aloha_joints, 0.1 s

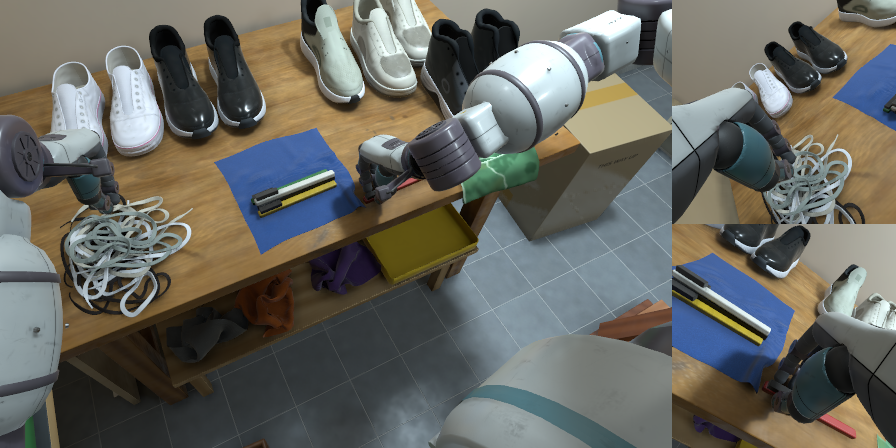R joints 105 45 -100 133 28 -91 102, 589 -87 787, 5 -1 -100, 98 -17 5, 11, tips 21 42 153, 30 74 155, 6 74 155. L joints 69 56 -24 109 65 -79 7, 734 344 936, -1 0 -100, -91 42 1, 0, tips 21 -51 153, 30 -66 155, 6 -66 154. Torso joints 380. Base. Camera 196 320 1495, 44 -35 -83, -60 -80 1
[1.207, 0.973, -0.412, 1.904, 1.131, -1.386, 0.116, 0.00, 0.021, -0.051, 0.153, 0.030, -0.066, 0.155, 0.006, -0.066, 0.154, 1.826, 0.778, -1.738, 2.315, 0.481, -1.592, 1.784, 0.09, 0.021, 0.042, 0.153, 0.030, 0.074, 0.155, 0.006, 0.074, 0.155, 0.380, 0.000, 0.000, 0.000]

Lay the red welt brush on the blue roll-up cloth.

[1.207, 0.973, -0.412, 1.904, 1.131, -1.386, 0.116, 0.00, 0.022, -0.054, 0.152, 0.030, -0.064, 0.154, 0.006, -0.066, 0.154, 1.826, 0.778, -1.738, 2.315, 0.482, -1.592, 1.784, 0.00, 0.021, 0.047, 0.153, 0.030, 0.069, 0.155, 0.006, 0.069, 0.155, 0.380, 0.000, 0.000, 0.000]
